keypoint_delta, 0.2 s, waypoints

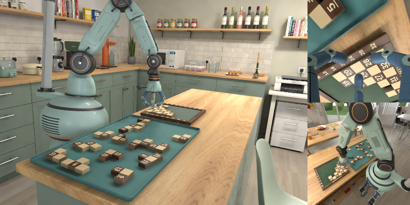R 11 332 1247, 1 100 0, 2 0 100, 46, tips 0 -31 133, 27 16 133, -27 16 132. Base. Camera 1245, 1 24 97, 100 -5 0

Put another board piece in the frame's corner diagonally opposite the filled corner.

R471511415439500531559499469t500499500i500500500m500500500 B500500500
